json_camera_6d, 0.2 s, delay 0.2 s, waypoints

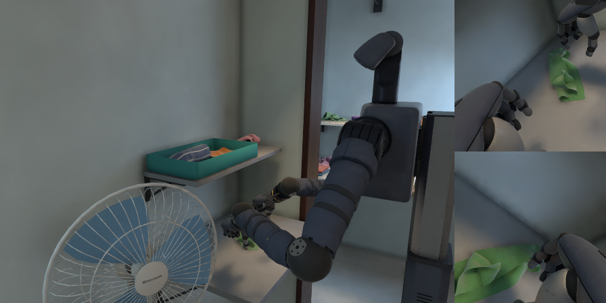R 134 281 1379, -9 92 39, -73 -33 60, 30, tips 15 15 124, 15 77 126, 6 44 74, -10 41 66, -21 39 59. L 50 314 1165, 15 87 47, 40 38 -84, 33, tips 15 -13 124, 15 -80 125, 6 -44 75, -10 -40 66, -21 -39 59. Base. Camera 1419, 0 -98 -21
{"right": {"position": [0.134, 0.281, 1.379], "rotation": [-0.680, 0.225, -0.698, -0.727, -0.328, 0.603], "gripper": 0.030, "thumb": [0.015, 0.015, 0.124], "index": [0.015, 0.077, 0.126], "middle": [0.006, 0.044, 0.074], "ring": [-0.010, 0.041, 0.066], "little": [-0.021, 0.039, 0.059]}, "left": {"position": [0.050, 0.314, 1.165], "rotation": [0.904, -0.315, 0.288, 0.398, 0.378, -0.836], "gripper": 0.033, "thumb": [0.015, -0.013, 0.124], "index": [0.015, -0.080, 0.125], "middle": [0.006, -0.044, 0.075], "ring": [-0.010, -0.040, 0.066], "little": [-0.021, -0.039, 0.059]}, "base": [0.000, 0.000, 0.000]}

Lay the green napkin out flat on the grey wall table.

{"right": {"position": [0.125, 0.282, 1.380], "rotation": [-0.640, 0.228, -0.734, -0.764, -0.295, 0.575], "gripper": 0.030, "thumb": [0.015, 0.016, 0.124], "index": [0.014, 0.078, 0.126], "middle": [0.006, 0.044, 0.074], "ring": [-0.010, 0.040, 0.066], "little": [-0.021, 0.038, 0.059]}, "left": {"position": [0.050, 0.314, 1.165], "rotation": [0.904, -0.315, 0.290, 0.399, 0.372, -0.838], "gripper": 0.033, "thumb": [0.015, -0.013, 0.124], "index": [0.015, -0.079, 0.125], "middle": [0.007, -0.044, 0.073], "ring": [-0.010, -0.040, 0.066], "little": [-0.021, -0.039, 0.059]}, "base": [0.000, 0.000, -0.001]}
